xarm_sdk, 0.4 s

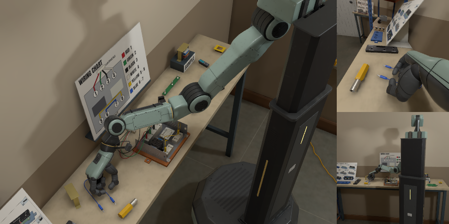R 190 732 22, -42 4 -91, 10 100 0, 4, tips 23 39 128, 24 73 130, 8 53 89, -13 48 79. Base. Camera -658 1197 1472, 50 -47 -73, -68 -74 0
arm.set_servo_cartesian([190.2, 732.1, 21.9, 179.7, -24.7, 174.5])
arm.set_gripper_position(32)
arm.move_thumb(22.7, 39.5, 128.3)
arm.move_index(24.0, 73.2, 130.3)
arm.move_middle(7.7, 52.6, 89.4)
arm.move_ring(-13.3, 48.2, 79.5)
base.move(0.0, 0.0, 0.0)

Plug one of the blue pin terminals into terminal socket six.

arm.set_servo_cartesian([188.0, 732.8, 19.6, 179.7, -24.6, 174.4])
arm.move_thumb(22.3, 38.0, 128.3)
arm.move_index(23.5, 74.6, 130.3)
arm.move_middle(7.7, 52.7, 89.6)
arm.move_ring(-13.3, 48.2, 78.9)
base.move(0.1, 0.0, 0.0)
